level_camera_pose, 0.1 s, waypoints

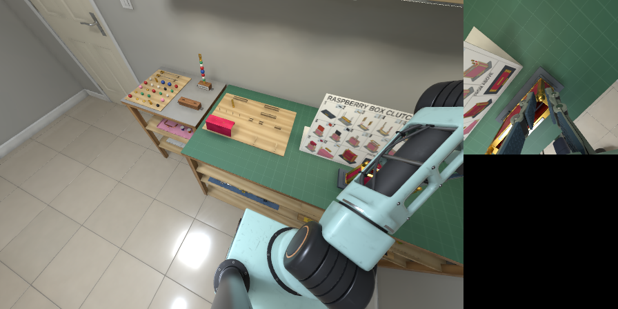R 733 564 231, 0 100 1, 53 1 -85, 22. Base. Camera 721, 0 85 52, 100 0 0
R683641308500600501553501415022 B500500500

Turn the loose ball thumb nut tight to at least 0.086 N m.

R683641308500600500600500495022 B500499500
